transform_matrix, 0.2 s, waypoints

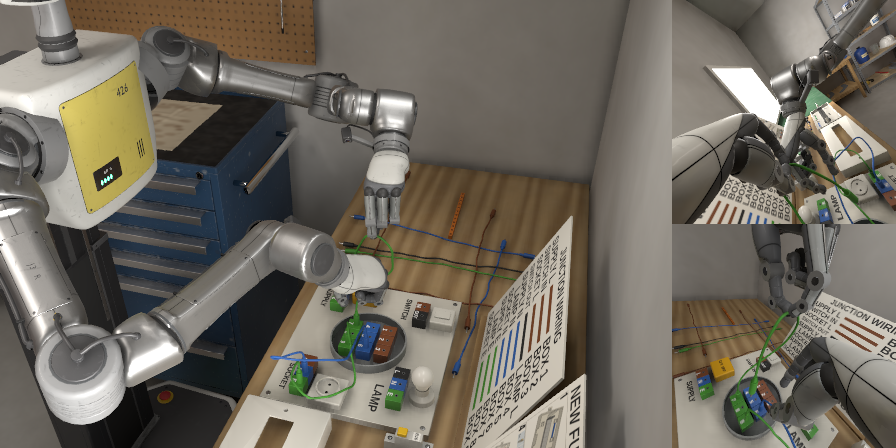R 603 -29 191, -22 28 -93, 79 61 0, 14, tips 15 29 135, 16 72 135, 7 47 80, -11 43 71. L 625 19 296, 7 -33 -94, -20 92 -34, 0, tips 19 -47 123, 21 -58 125, 7 -49 68, -11 -47 60. Base. Camera 912 -895 966, -30 77 -56, 94 35 -3
right matrix: -0.570 0.790 -0.224 0.603 0.738 0.613 0.283 -0.029 0.361 -0.004 -0.932 0.191; gripper: 0.014; thumb: 0.015 0.029 0.135; index: 0.016 0.072 0.135; middle: 0.007 0.047 0.080; ring: -0.011 0.043 0.071
left matrix: -0.977 -0.202 0.070 0.625 -0.214 0.918 -0.333 0.019 0.003 -0.340 -0.940 0.296; gripper: 0.000; thumb: 0.019 -0.047 0.123; index: 0.021 -0.058 0.125; middle: 0.007 -0.049 0.068; ring: -0.011 -0.047 0.060
base: 0.000 0.000 0.000

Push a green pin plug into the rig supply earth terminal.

right matrix: -0.570 0.790 -0.225 0.603 0.738 0.613 0.283 -0.028 0.361 -0.005 -0.932 0.191; thumb: 0.015 0.029 0.134; middle: 0.006 0.047 0.079
left matrix: -0.977 -0.202 0.072 0.625 -0.214 0.917 -0.335 0.019 0.002 -0.343 -0.939 0.296; thumb: 0.021 -0.063 0.115; index: 0.022 -0.042 0.116; middle: 0.007 -0.048 0.068; ring: -0.011 -0.046 0.060
